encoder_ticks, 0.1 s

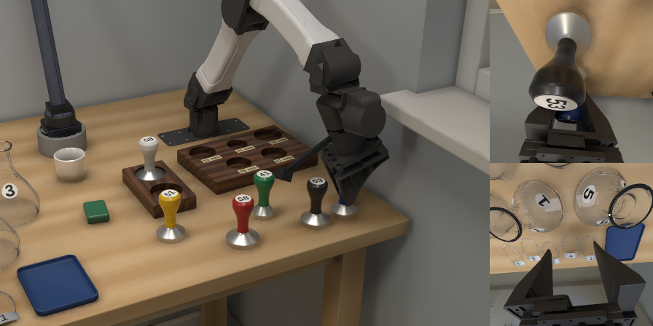R joints 1 25 74 82 91 -3, 398 -301 920, -1 -2 -100, -7 100 -2, 75. L joints -6 34 79 59 112 69, 491 373 837, 9 39 -92, -98 22 0, 32. Camera 1532 -407 1568, -78 43 -46, 48 88 1
2059,2338,2887,2976,3088,2014,75,1978,2437,2941,2723,3326,2839,32

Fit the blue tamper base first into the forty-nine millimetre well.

2059,2338,2887,2976,3088,2014,75,1979,2435,2943,2723,3332,2841,22
